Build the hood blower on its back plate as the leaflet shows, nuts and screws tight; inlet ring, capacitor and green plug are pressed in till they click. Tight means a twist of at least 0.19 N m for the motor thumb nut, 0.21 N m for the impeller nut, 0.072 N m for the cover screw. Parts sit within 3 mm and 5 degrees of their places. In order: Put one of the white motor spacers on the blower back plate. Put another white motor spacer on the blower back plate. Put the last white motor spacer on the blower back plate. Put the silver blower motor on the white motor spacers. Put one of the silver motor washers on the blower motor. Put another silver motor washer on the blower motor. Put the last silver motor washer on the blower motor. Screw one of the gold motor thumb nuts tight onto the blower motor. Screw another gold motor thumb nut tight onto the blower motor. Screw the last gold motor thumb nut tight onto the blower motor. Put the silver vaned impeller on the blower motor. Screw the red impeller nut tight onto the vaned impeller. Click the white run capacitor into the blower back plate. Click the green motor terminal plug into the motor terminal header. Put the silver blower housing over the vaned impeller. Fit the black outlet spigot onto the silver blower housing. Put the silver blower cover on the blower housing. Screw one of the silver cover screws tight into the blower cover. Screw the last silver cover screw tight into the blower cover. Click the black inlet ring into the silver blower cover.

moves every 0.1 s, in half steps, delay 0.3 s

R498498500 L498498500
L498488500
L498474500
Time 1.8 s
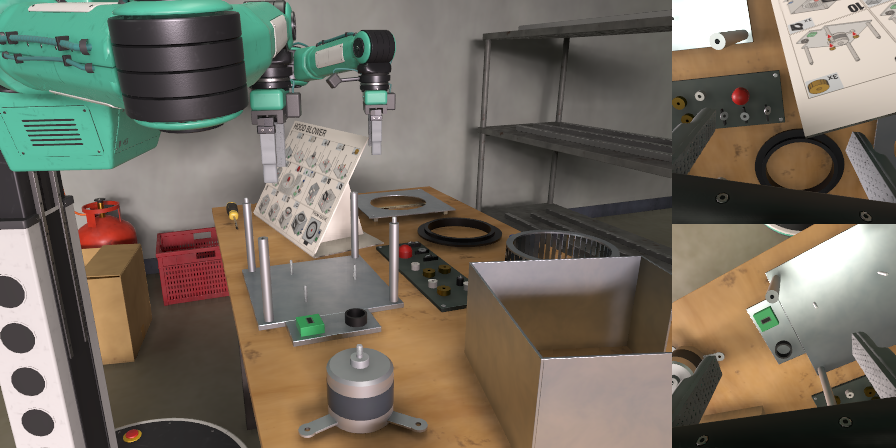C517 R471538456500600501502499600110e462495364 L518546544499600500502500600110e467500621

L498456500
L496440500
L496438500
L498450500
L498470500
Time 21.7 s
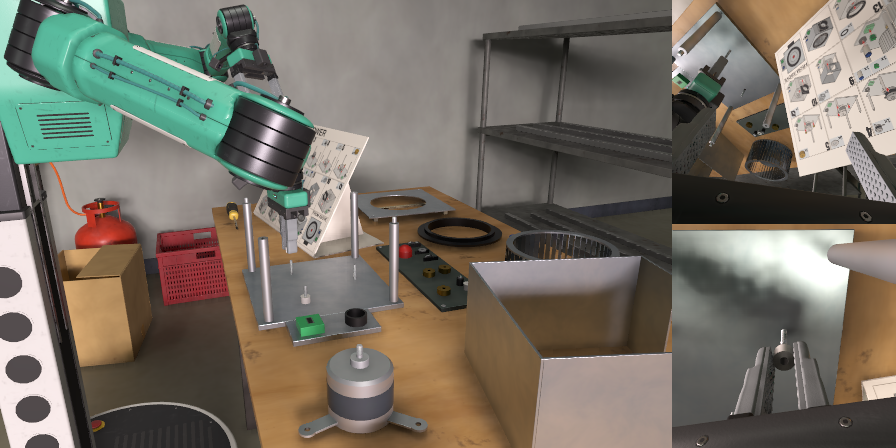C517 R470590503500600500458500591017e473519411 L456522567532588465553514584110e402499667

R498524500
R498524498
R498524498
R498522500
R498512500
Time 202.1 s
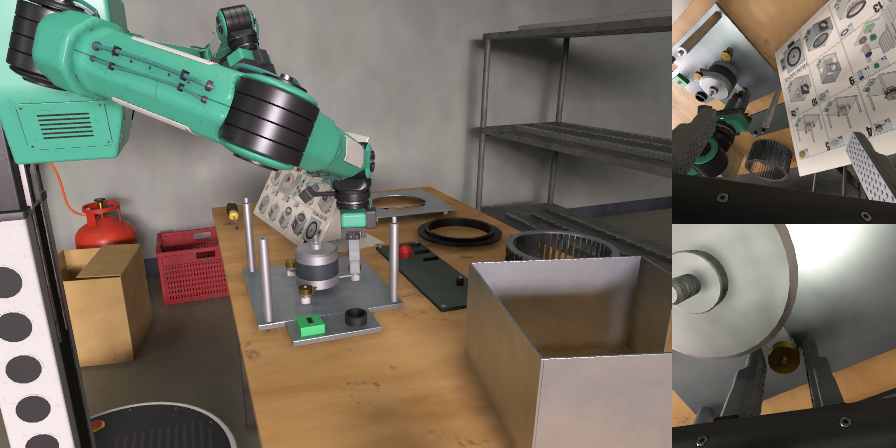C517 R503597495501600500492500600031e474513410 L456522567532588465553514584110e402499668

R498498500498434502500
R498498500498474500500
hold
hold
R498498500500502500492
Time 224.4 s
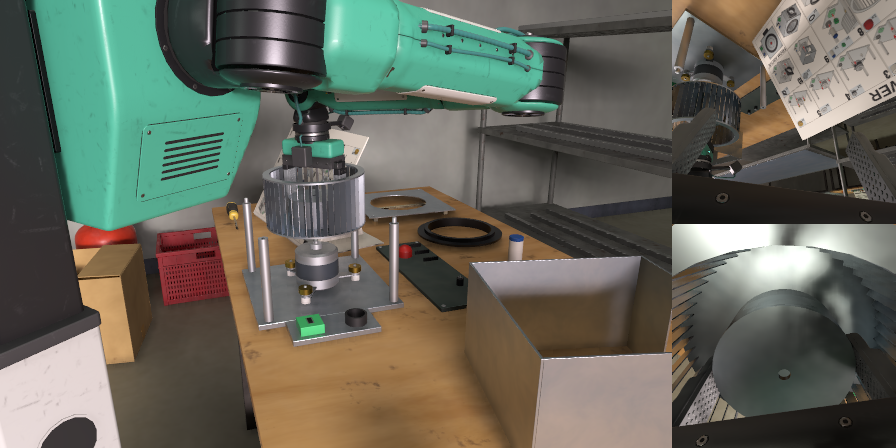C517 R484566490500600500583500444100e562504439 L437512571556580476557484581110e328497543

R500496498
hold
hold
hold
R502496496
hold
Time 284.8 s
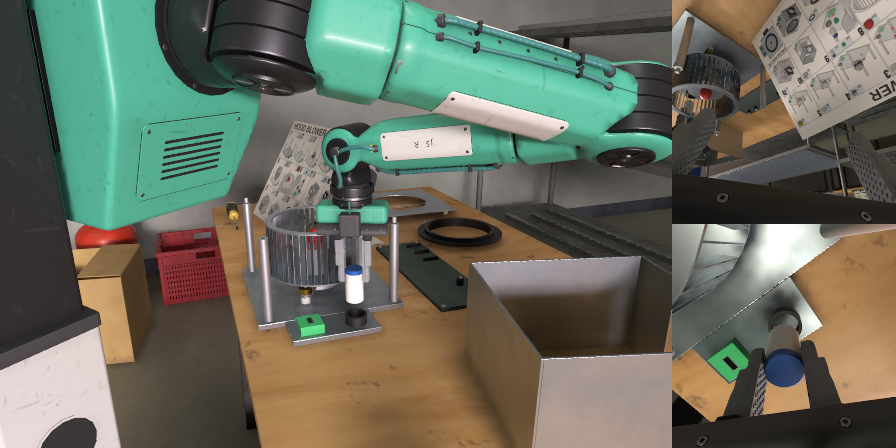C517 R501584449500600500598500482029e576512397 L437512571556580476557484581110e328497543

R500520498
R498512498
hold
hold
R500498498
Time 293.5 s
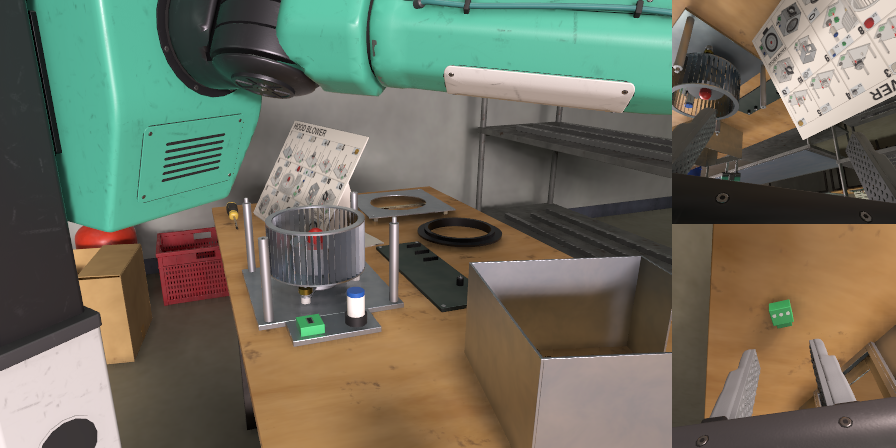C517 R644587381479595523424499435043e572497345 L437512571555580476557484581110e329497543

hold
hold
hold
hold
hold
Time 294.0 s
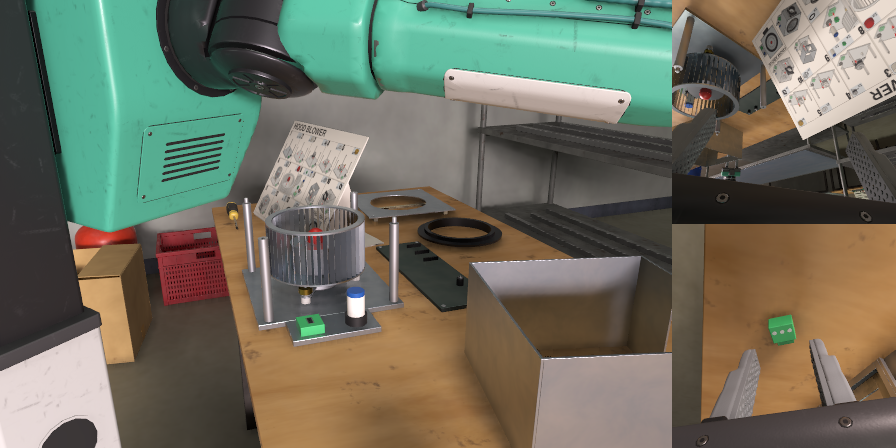C517 R644592381480595523424500435043e573500347 L437512571555580476557484581110e329497543

R498496502
hold
R496496502
R496496500
hold
R498504500
R498516500500498500500
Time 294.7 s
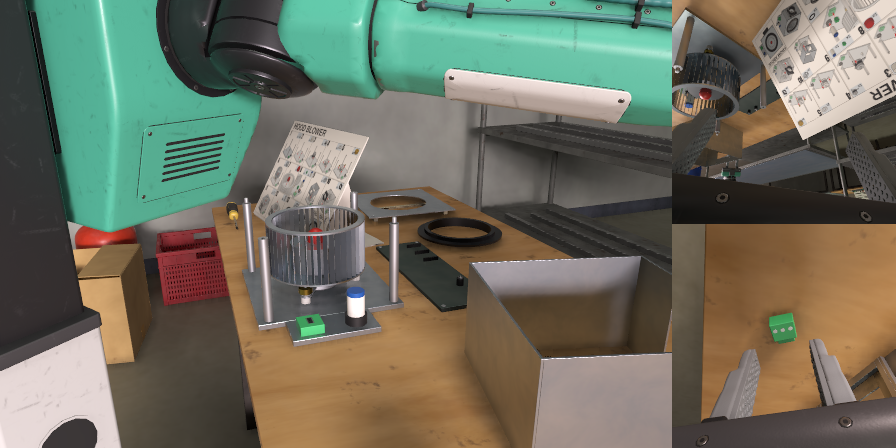C517 R644592381480595523424500435043e573500347 L437512571555580476557484581110e329497543

R498530500500496500500
R498542502500494500500
R494544504
R494534506500498500500
R494520504
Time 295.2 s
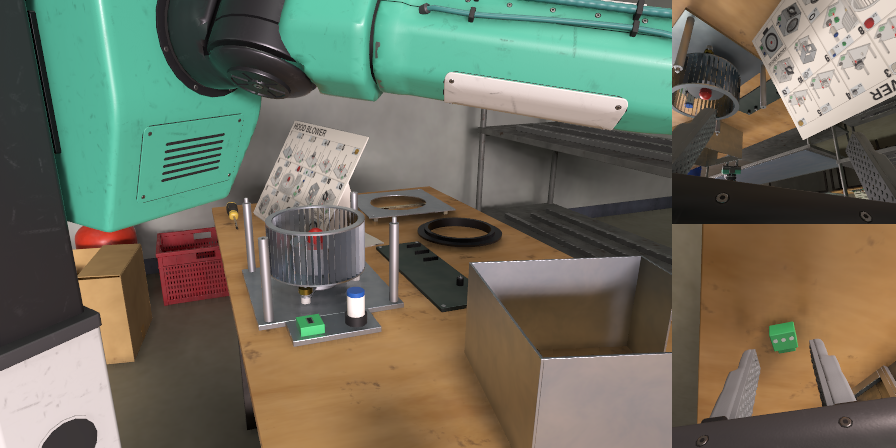C517 R644597381479595523425500433043e573502349 L437512571555580476557484581110e329497543

hold
hold
hold
R498498500500500500460
R498498500500500500460
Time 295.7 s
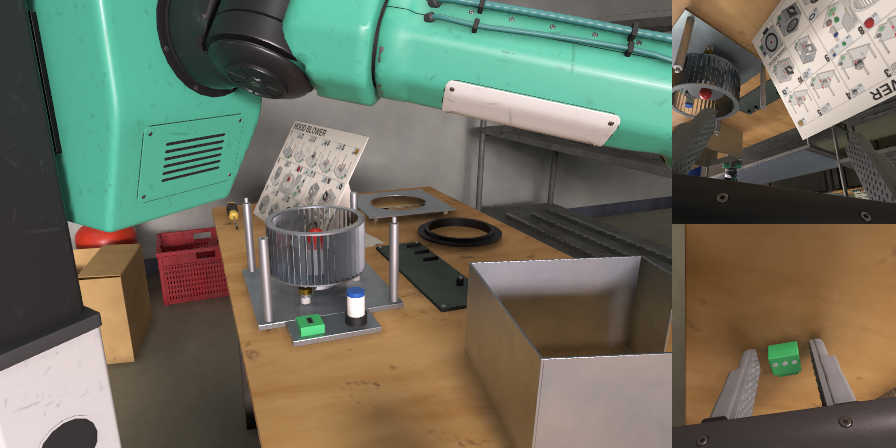C517 R643604382479595522426500432043e574507354 L437512571555580476557484581110e329497543

R498498500500500500468
hold
hold
hold
R496482500
R496464500
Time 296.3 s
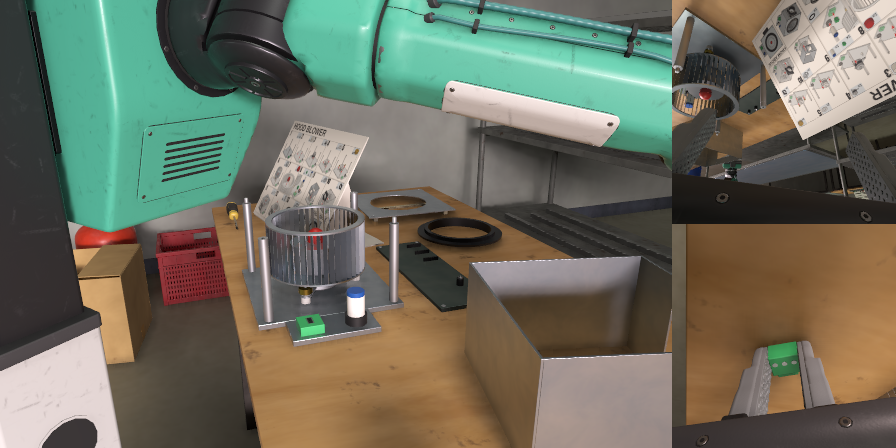C517 R643604382479595522426499432023e574507354 L437512571555580476557484581110e329497543

R498442498
R498428498
R496412498
R496402500
R496398500
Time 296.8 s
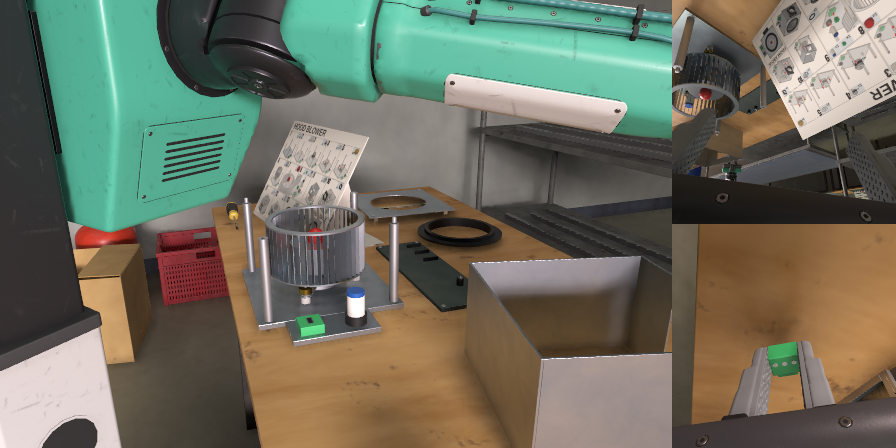C517 R643596382479595522426500432023e573503350 L437512571555580476557484581110e329497543

R496402500
R496410500
R498420500
R498438500
R496456500
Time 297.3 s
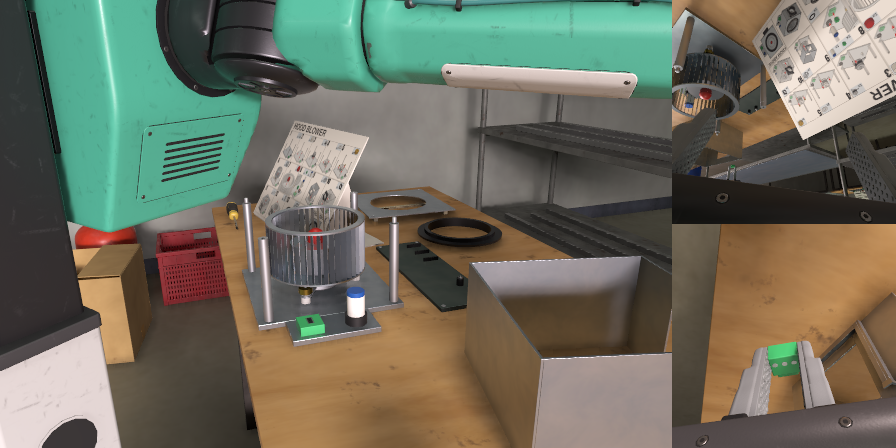C517 R643571382479595522426500432023e570493340 L437512571555580476557484581110e329497543

R496476500
hold
hold
R498498500
hold
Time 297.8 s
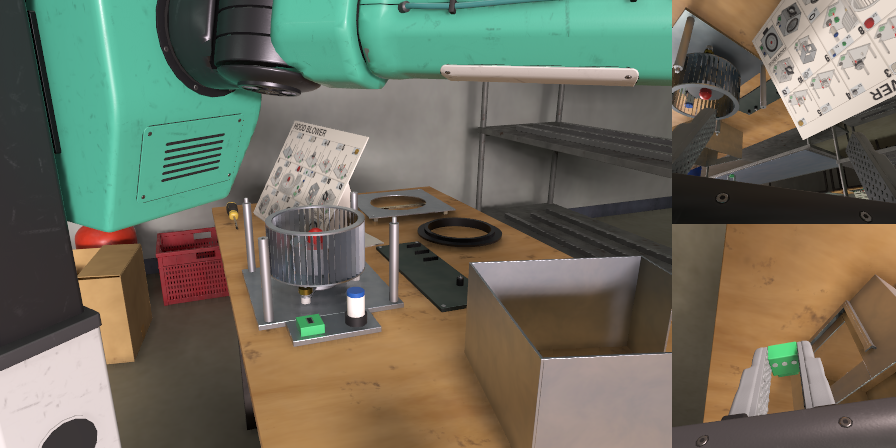C517 R643559382479595522426500432023e568490336 L437512571555580476557484581110e329497543

B499503498
B499510494
B498518489
B497525485
B496531481
B496538477
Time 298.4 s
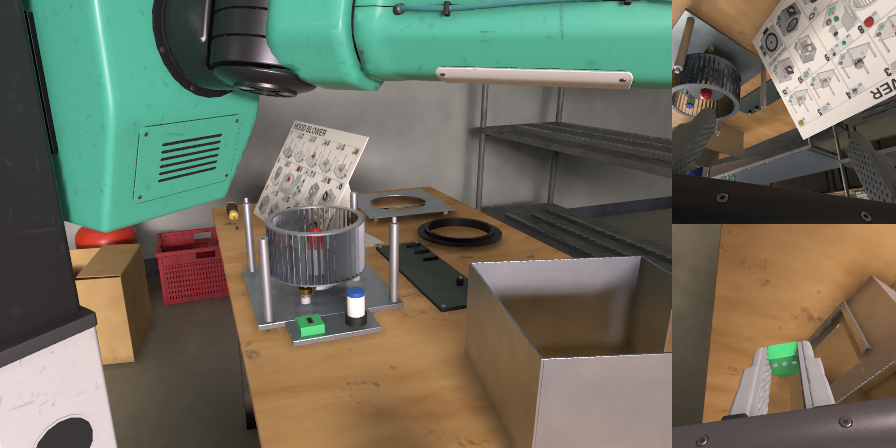C517 R641559380479595523426499433023e566490336 L438511572555580476558484580110e328497544

B495544473
B494550469
B494555465
B494560462
B494564460
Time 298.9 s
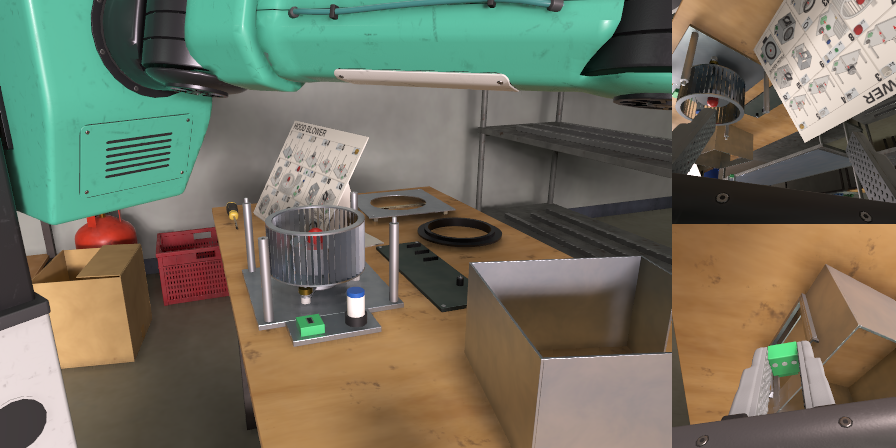C517 R621559372481595524420500439023e545490334 L434512580553580471564484575110e323497560

B493567459
B493570456
B493572455
B493574454
B493574454
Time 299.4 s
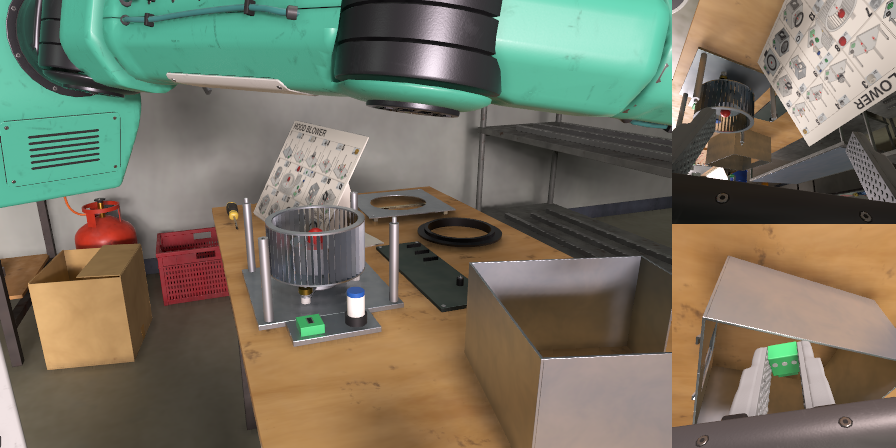C517 R586559362485595527413500452023e507490334 L430512594548580464575484565110e319497589

B493574454
B493573455
B493571456
B493569457
B493566459
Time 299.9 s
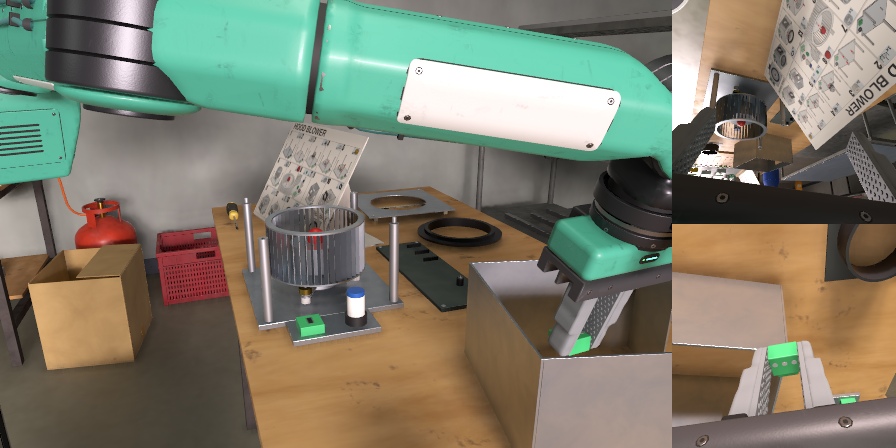C517 R543559355490595529406500467023e461490342 L429512610542580456584484551110e318497624

B493563461
B494558464
B495552467
B495547471
B495541474
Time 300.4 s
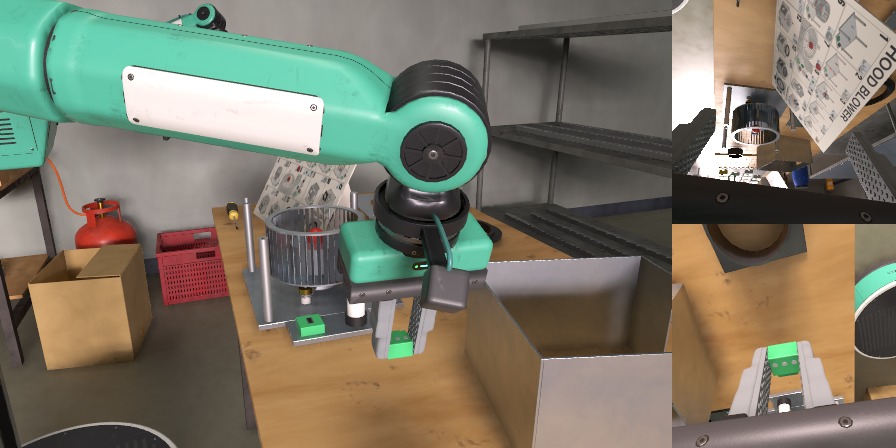C517 R504559356494595530402500482023e420490356 L430512626534580450591484538110e323497657

B496535478
B497528482
B497521487
B498513492
B499506496
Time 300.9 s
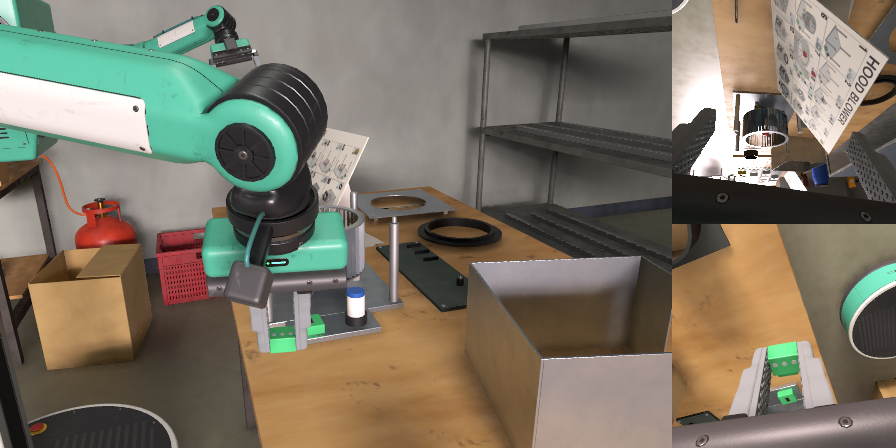C517 R480559360497595530400500491023e394490368 L432512635530580447594484529110e329497678

hold
hold
hold
hold
hold
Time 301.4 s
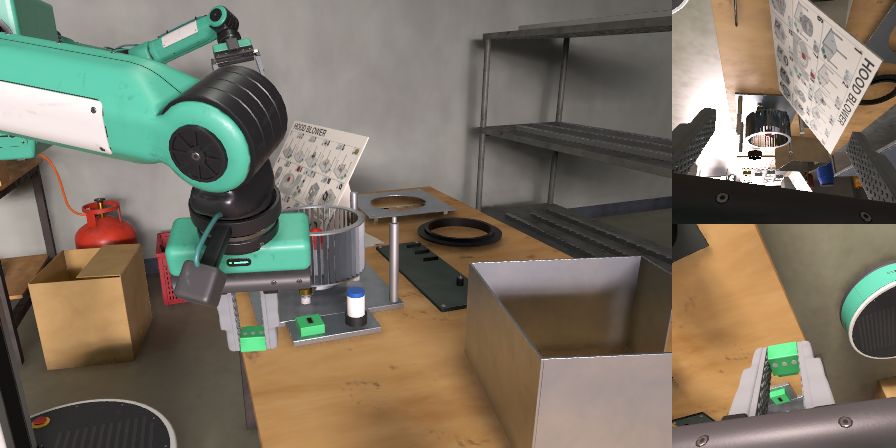C517 R474559361498595531400500494023e388490372 L433512637528580447595484527110e331497683

hold
hold
Re504510502
hold
R498496502e502514502 Le506504496
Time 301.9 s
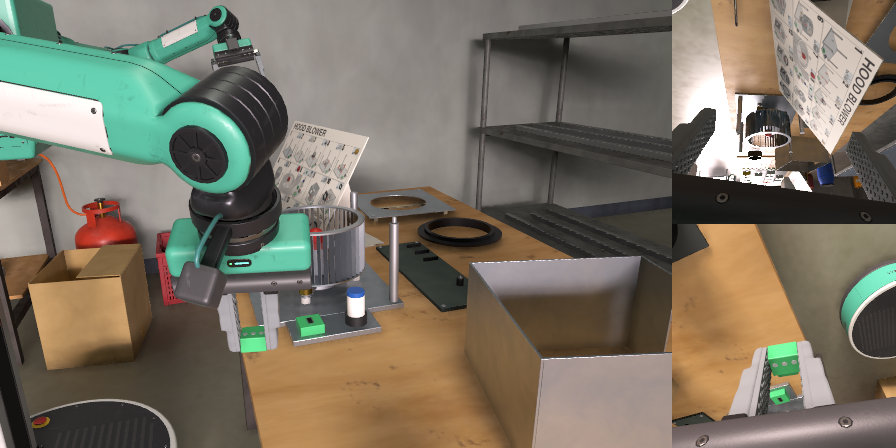C517 R474559361498595531400500493023e388490372 L433512637528580447595484527110e331497683

Re502514504
hold
Re500514504
hold
R498498502e502518504
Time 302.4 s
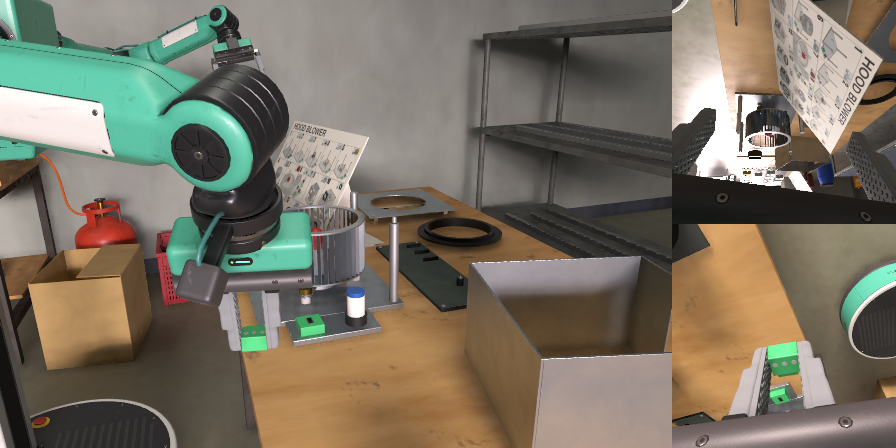C517 R474559361498595531400500493023e387492372 L433512637528580447595484527110e331498683

Re506518502
Re500522504
hold
Re502522504
Re506528504
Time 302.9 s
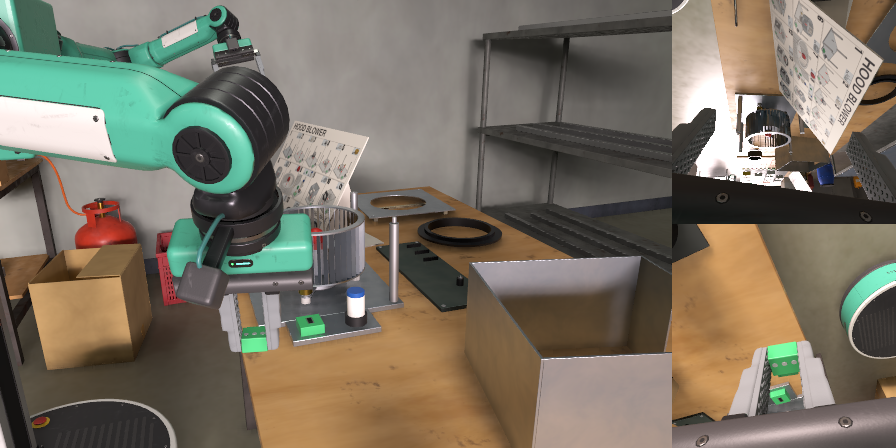C517 R474559361498595531400500494023e387495372 L433512637528580447595484527110e331498683

R498498502e506532506
Re508530507
Re505534508
Re503538510
R496498504e509540511
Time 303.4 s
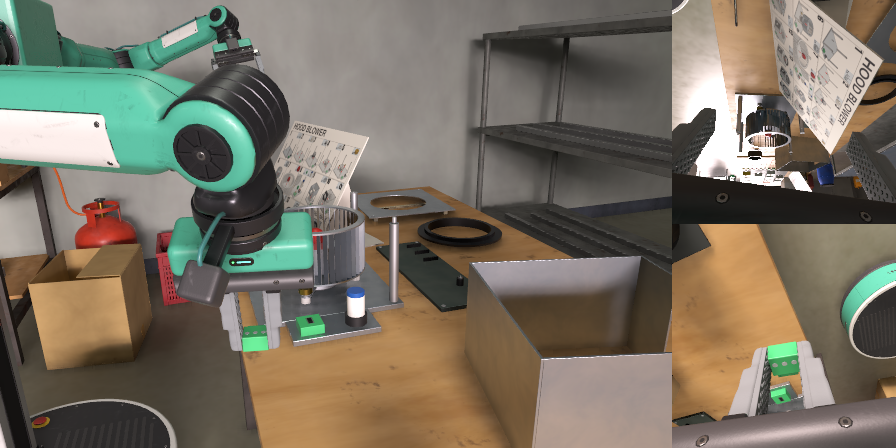C517 R475559361498595531400500494023e387501373 L433512637528580447595484527110e331498683

Re509544515
Re513544517
R497502510494494498500e503534510
R496506522488486493500
R496510532483478491500
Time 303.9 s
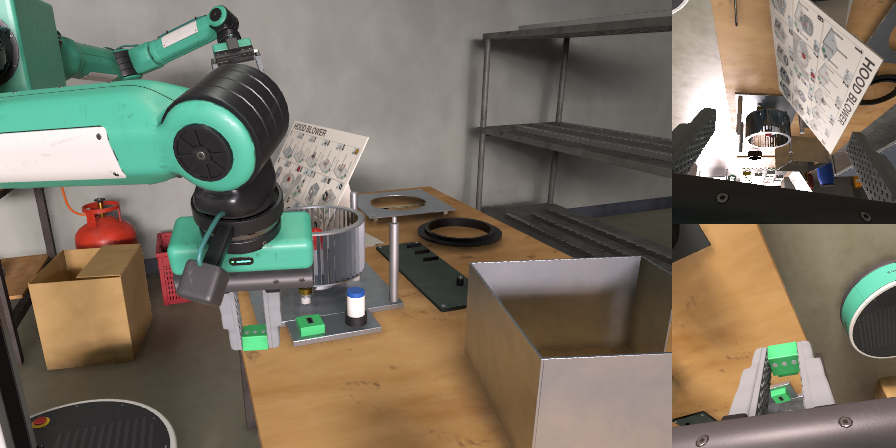C517 R474559361498595531400500494023e388510375 L433512637528580447595484527110e331498683

R495512538479474488500
R495514542477474486500
R497516542477472486500e471502490
R497514540479472488500e478506494
R497514542479472488500
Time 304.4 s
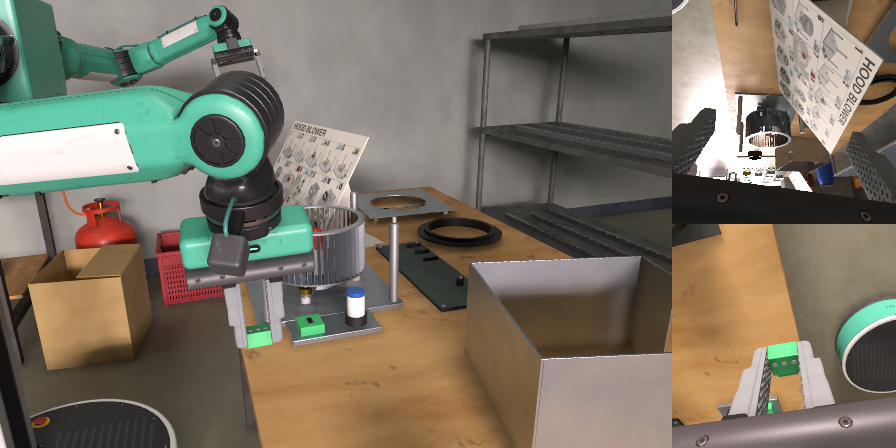C517 R474562367501599517403505477023e383513374 L433512637528580447595484527110e331498683

R497514542477472486500
R497514540477474486500
R497512540479474486500
R497512542479472488500
R497514542479472486500
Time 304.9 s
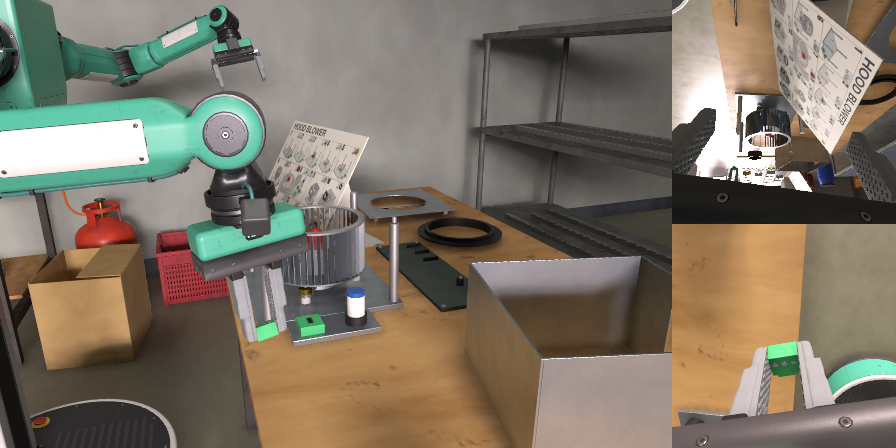C517 R474566378511599497413508452023e376513371 L433512637528580447595484527110e331498683

R499514542477472486500
R499514542479472484500
R501510544481472483500
R499512544483472481500
R501512546483472481500
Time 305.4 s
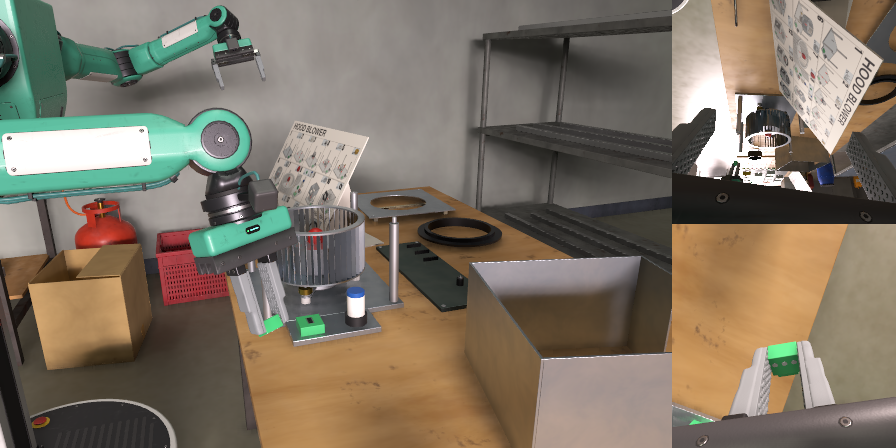C517 R474570389525595482428506430023e372514370 L433512637528580447595484527110e331498683

R501514546485472479500
R501512548488474477500
R501512548492472475500
R501510548494472474500
R501510548494472474500
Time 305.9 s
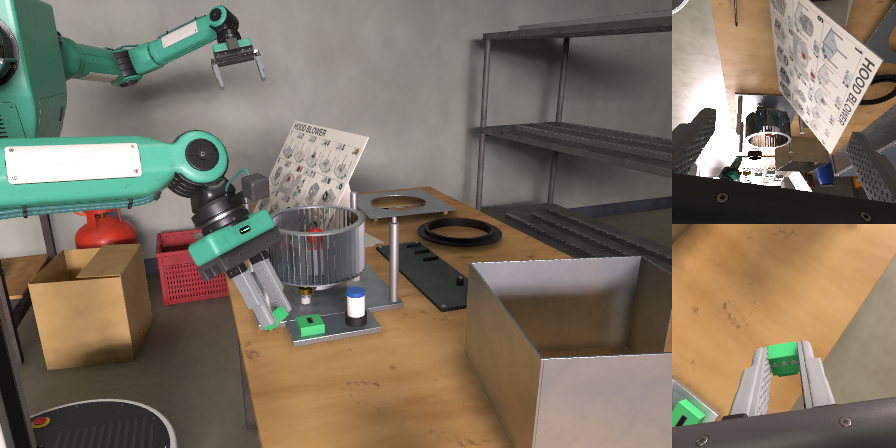C517 R475574401547585477450505414023e367517370 L433512637528580447595484527110e331498683

R502510550494472474500
R502510550496472474500
R500510550496472474500e465548520
R499510548496474476500e442600550
R497508546498476476500e430636581
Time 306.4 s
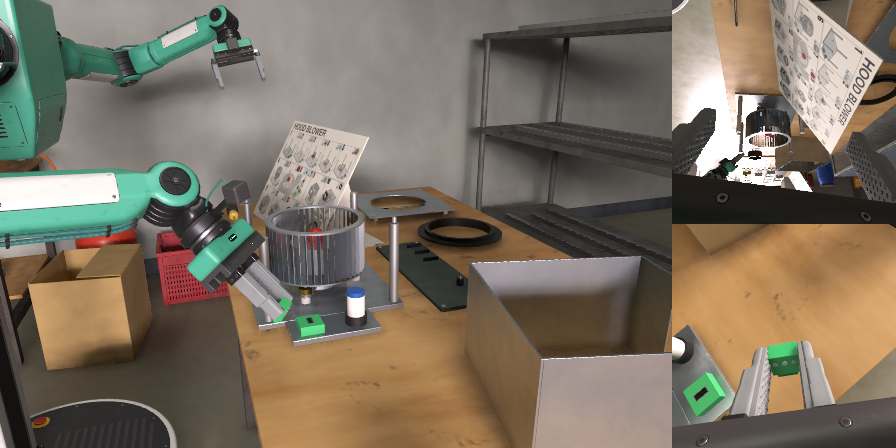C517 R476577414570570487474508404023e359525372 L433512637528580447595484527110e331498683

R499508544498476476500e436624588
R499508546496474476500e451586573
R498510550496472474500e464554552
R498510550496472474500e473534536
R498512550496474476500e482528531
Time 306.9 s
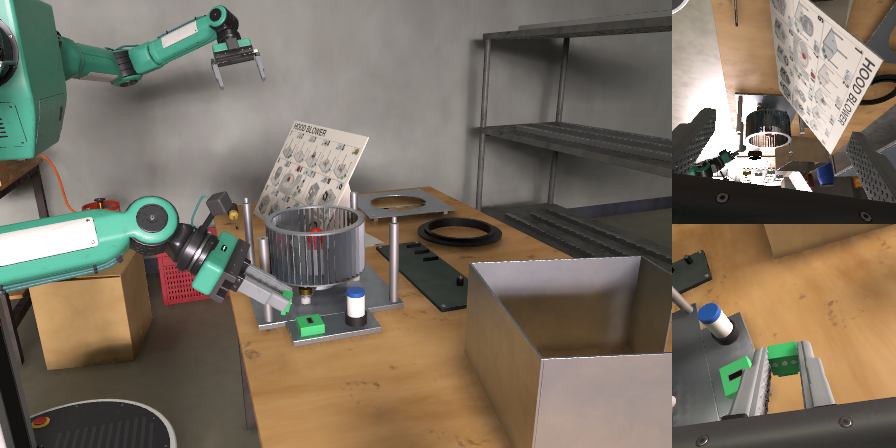C517 R476579426585553503499507400023e345550386 L432512637528580447595484527110e331498683

R506518553498476478500e496532534
R516526551497480482500e512534535
R523524538499488488500e520532535
R522522524e520526533
R511512511e513516519
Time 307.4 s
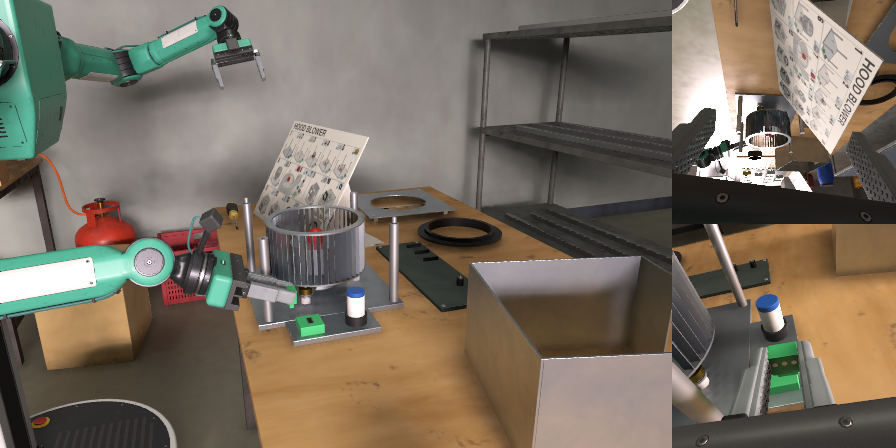C517 R477583440591534522523501403023e338561398 L432512637528580447595484527110e331498683

Re506506506
hold
hold
hold
hold
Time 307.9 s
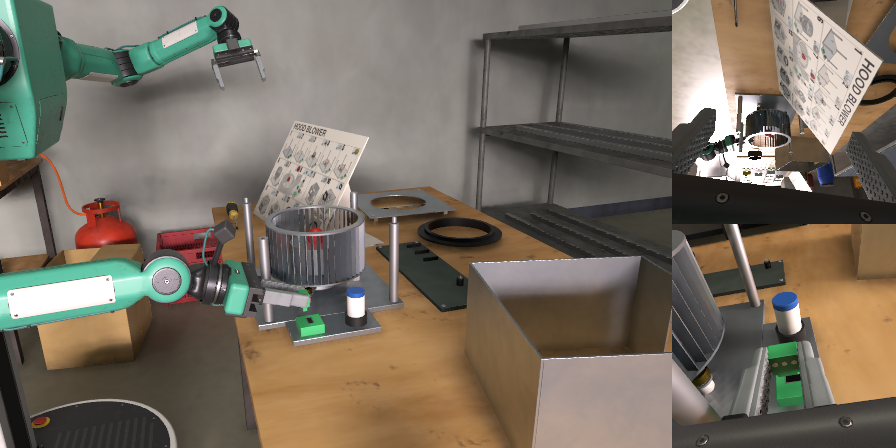C517 R481587445592531525526500404023e341567404 L433512637528580447595484527110e331498683

R498500498
R498500496
hold
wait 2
R506508498500502502500
R512518497
